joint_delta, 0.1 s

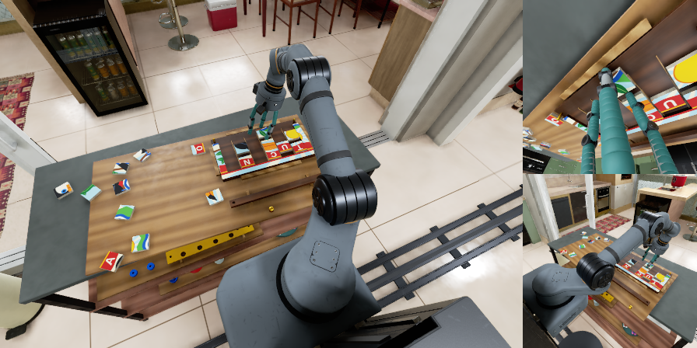R joints 47 -36 64 56 -4 74 -34, 660 -132 47, 3 25 -97, -8 -96 -25, 66. Torso joints 824. Base. Camera 6 141 767, 52 -22 -82, -39 -92 0

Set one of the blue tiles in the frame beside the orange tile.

R444568526438456585481500
